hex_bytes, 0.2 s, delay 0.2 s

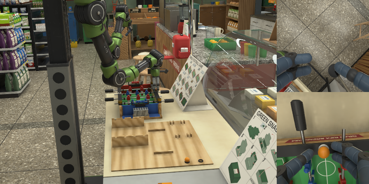R 85 654 2090, 0 100 0, 8 0 -100, 32, tips 0 -25 146, 12 24 147, -12 24 147. L -128 391 2621, -24 94 24, 71 0 71, 36, tips 0 27 129, 12 -26 130, -12 -26 131. Base. Camera 1559, -1 31 95, 100 4 0

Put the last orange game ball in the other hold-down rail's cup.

80A9107167FC7FA872C09800800800800800800800800800800800800800800800B75800800800800800800800800800800800800
